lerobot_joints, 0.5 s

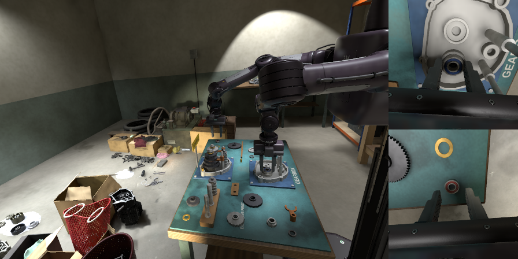R joints 91 26 -123 48 -65 22 26, 626 -305 47, 0 0 -100, 100 1 0, 39. L joints 91 18 -113 110 -69 -7 91, 363 34 42, 0 1 -100, -100 0 0, 34. Torso joints 762. Base. Camera 439 776 508, 27 -90 -35, -96 -25 -10
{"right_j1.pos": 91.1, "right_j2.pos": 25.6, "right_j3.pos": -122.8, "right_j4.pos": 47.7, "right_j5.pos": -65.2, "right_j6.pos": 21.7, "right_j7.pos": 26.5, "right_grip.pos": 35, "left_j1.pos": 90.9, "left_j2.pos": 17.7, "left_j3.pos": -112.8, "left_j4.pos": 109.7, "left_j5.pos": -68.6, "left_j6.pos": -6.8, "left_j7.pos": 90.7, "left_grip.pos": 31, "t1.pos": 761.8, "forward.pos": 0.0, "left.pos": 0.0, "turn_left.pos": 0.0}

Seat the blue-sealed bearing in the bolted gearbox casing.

{"right_j1.pos": 91.1, "right_j2.pos": 25.6, "right_j3.pos": -122.8, "right_j4.pos": 47.8, "right_j5.pos": -65.2, "right_j6.pos": 21.7, "right_j7.pos": 26.5, "right_grip.pos": 35, "left_j1.pos": 91.3, "left_j2.pos": 17.8, "left_j3.pos": -112.4, "left_j4.pos": 110.0, "left_j5.pos": -69.0, "left_j6.pos": -6.4, "left_j7.pos": 90.9, "left_grip.pos": 44, "t1.pos": 761.8, "forward.pos": 0.0, "left.pos": -0.1, "turn_left.pos": 0.0}
